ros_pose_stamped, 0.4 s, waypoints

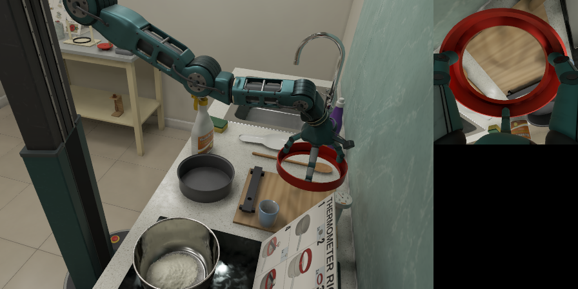R 693 -169 1062, 2 0 -100, -99 -16 -2, 148, tips 0 -93 145, 75 44 150, -78 45 149. Base. Camera 366 -884 1641, 5 81 -58, 100 -4 4
pose: {position: {x: 0.6932, y: -0.1689, z: 1.0618}, orientation: {x: -0.763, y: 0.646, z: -0.009, w: 0.005}}
gripper: {position: 0.1478}
thumb: {thumb_x: 0.0000, thumb_y: -0.0932, thumb_z: 0.1455}
index: {index_x: 0.0754, index_y: 0.0436, index_z: 0.1498}
middle: {middle_x: -0.0779, middle_y: 0.0450, middle_z: 0.1485}
base: {forward: 0.0000, left: 0.0000, turn_left: 0.000}

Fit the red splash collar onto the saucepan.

pose: {position: {x: 0.6932, y: -0.1691, z: 1.0669}, orientation: {x: -0.763, y: 0.647, z: -0.009, w: 0.005}}
thumb: {thumb_x: 0.0000, thumb_y: -0.1148, thumb_z: 0.1319}
index: {index_x: 0.0943, index_y: 0.0542, index_z: 0.1378}
middle: {middle_x: -0.0952, middle_y: 0.0549, middle_z: 0.1366}
